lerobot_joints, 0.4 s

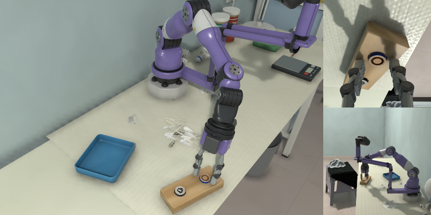R joints -62 46 75 22 46 34, 275 355 797, 31 3 -95, -17 99 -3, 35. Camera 685 566 1357, -59 -52 -62, -66 75 1
{"j1.pos": -61.7, "j2.pos": 46.4, "j3.pos": 74.7, "j4.pos": 22.4, "j5.pos": 46.5, "j6.pos": 33.7, "grip.pos": 43}

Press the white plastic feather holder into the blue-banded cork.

{"j1.pos": -60.7, "j2.pos": 36.3, "j3.pos": 88.8, "j4.pos": 25.7, "j5.pos": 47.0, "j6.pos": 45.0, "grip.pos": 59}
